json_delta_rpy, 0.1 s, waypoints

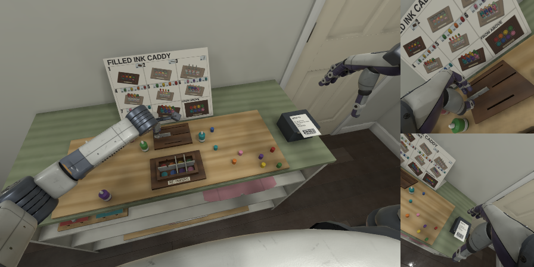R 386 -432 1146, 0 0 -100, 100 0 0, 96, tips 15 -12 123, 21 106 124, 4 106 125, -13 107 122, -28 104 102. L 604 59 856, 0 0 -100, -100 0 0, 20, tips 15 -29 125, 24 -64 126, 6 -64 125, -10 -41 66, -22 -39 59. Base. Camera 122 -16 1448, 59 -13 -80, -22 -98 0

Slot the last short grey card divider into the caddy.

{"right": {"position": {"x": -0.1, "y": 0.0, "z": -0.2}}, "left": {"position": {"x": -0.2, "y": -0.2, "z": -8.7}, "rotation": {"roll": 0.5, "pitch": -0.1, "yaw": -0.1}, "thumb": {"thumb_x": 0.1, "thumb_y": 0.0, "thumb_z": 0.0}, "index": {"index_x": 0.0, "index_y": -0.1, "index_z": 0.0}, "middle": {"middle_x": 0.0, "middle_y": -0.1, "middle_z": 0.0}, "ring": {"ring_x": 0.0, "ring_y": 0.0, "ring_z": -0.1}, "little": {"little_x": 0.5, "little_y": -0.2, "little_z": -0.4}}, "base": {"forward": 0.0, "left": 0.7, "turn_left": 0.0}}
